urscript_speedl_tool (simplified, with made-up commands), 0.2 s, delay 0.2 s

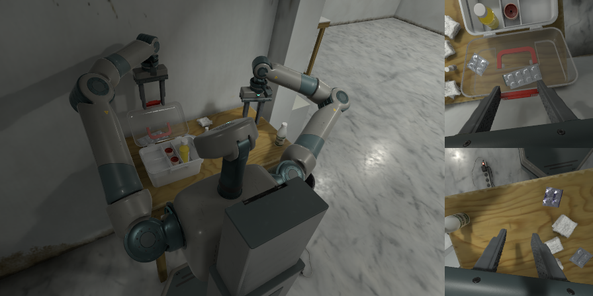R 189 723 989, -1 100 0, -98 -1 -21, 48. L -239 679 1007, 0 100 0, -87 0 -49, 70. Base. Camera 903, 6 67 74, 100 -9 0

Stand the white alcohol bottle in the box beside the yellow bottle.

right: speedl(in_tool([-0.005, -0.214, 0.000, 0.00, 0.01, -0.34]), a=5)
right: rq_move(159)
left: speedl(in_tool([0.000, 0.000, 0.000, 0.00, 0.00, 0.00]), a=5)
left: rq_move(117)
set_base([0.000, 0.000, 0.00])
